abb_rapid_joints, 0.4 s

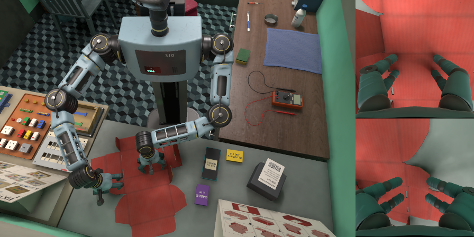R joints 73 39 -84 68 -87 77 -77, 555 -211 842, -6 23 -97, 24 -94 -24, 40, tips 19 -28 113, 19 28 112, -19 27 112, -19 -28 113. L joints 67 4 -88 80 -120 87 0, 454 -51 820, 13 3 -99, 24 -97 0, 69, tips 19 43 131, 19 -42 131, -19 -42 131, -19 45 131. Torso joints 686. Base. Camera 749 104 1834, -47 -4 -88, -3 100 -3
T_ROB_R: MoveAbsJ [73.2,38.7,-84.1,68.1,-86.9,77.2,-77.4], vmax, fine, tool0;
T_ROB_R: g_MoveTo 39.7;
T_ROB_R: Set_thumb [18.6,-28.3,112.6];
T_ROB_R: Set_index [18.6,27.6,111.9];
T_ROB_R: Set_middle [-18.6,27.5,111.8];
T_ROB_R: Set_ring [-18.6,-28.4,112.8];
T_ROB_L: MoveAbsJ [67.0,4.3,-87.5,79.5,-120.4,86.6,0.0], vmax, fine, tool0;
T_ROB_L: g_MoveTo 69.3;
T_ROB_L: Set_thumb [18.6,43.2,131.1];
T_ROB_L: Set_index [18.6,-42.3,131.1];
T_ROB_L: Set_middle [-18.6,-42.4,131.0];
T_ROB_L: Set_ring [-18.6,44.6,131.0];
Set_torso [686.0];
Set_base [0.0,0.0,0.0];

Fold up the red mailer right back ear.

T_ROB_R: MoveAbsJ [69.7,36.5,-84.5,61.3,-87.2,73.9,-82.5], vmax, fine, tool0;
T_ROB_R: g_MoveTo 40.6;
T_ROB_R: Set_thumb [18.6,-28.5,112.6];
T_ROB_R: Set_index [18.6,28.6,112.9];
T_ROB_R: Set_middle [-18.6,27.6,112.9];
T_ROB_R: Set_ring [-18.6,-29.1,112.8];
T_ROB_L: MoveAbsJ [66.4,4.3,-88.3,79.3,-121.2,85.8,0.5], vmax, fine, tool0;
T_ROB_L: Set_thumb [18.6,43.1,130.9];
T_ROB_L: Set_index [18.6,-42.6,131.1];
T_ROB_L: Set_middle [-18.6,-44.6,131.7];
T_ROB_L: Set_ring [-18.6,45.4,132.0];
